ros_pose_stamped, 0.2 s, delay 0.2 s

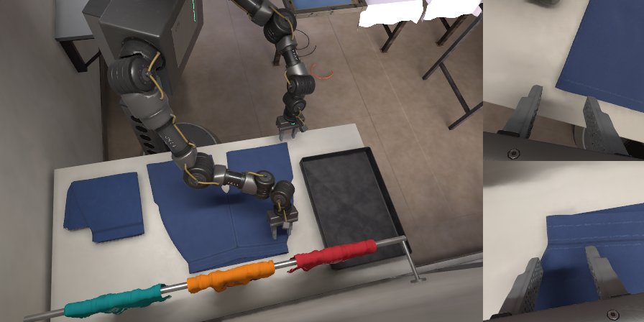R 633 -455 855, 24 -48 -85, -87 -49 3, 50. L 570 -29 862, 10 -21 -97, -86 -51 2, 48. Base. Camera 459 -744 2089, -4 40 -91, 97 25 7
right_pose: {position: {x: 0.6331, y: -0.4553, z: 0.8547}, orientation: {x: 0.833, y: -0.479, z: 0.231, w: 0.153}}
right_gripper: {position: 0.0503}
left_pose: {position: {x: 0.5696, y: -0.0291, z: 0.8616}, orientation: {x: 0.864, y: -0.490, z: 0.097, w: 0.065}}
left_gripper: {position: 0.0481}
base: {forward: 0.0000, left: 0.0000, turn_left: 0.000}

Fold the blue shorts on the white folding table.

right_pose: {position: {x: 0.6519, y: -0.4826, z: 0.8451}, orientation: {x: 0.812, y: -0.501, z: 0.254, w: 0.158}}
right_gripper: {position: 0.0428}
left_pose: {position: {x: 0.5767, y: -0.0602, z: 0.8480}, orientation: {x: 0.844, y: -0.521, z: 0.109, w: 0.070}}
left_gripper: {position: 0.0436}
